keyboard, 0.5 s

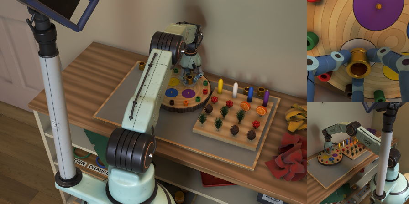R 116 1199 1443, 0 100 1, -95 0 32, 25, tips 0 -20 146, 19 10 146, -18 11 146. Base. Camera 1258, -3 68 73, 100 4 0

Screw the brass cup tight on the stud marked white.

> a1 e60 j1 x15
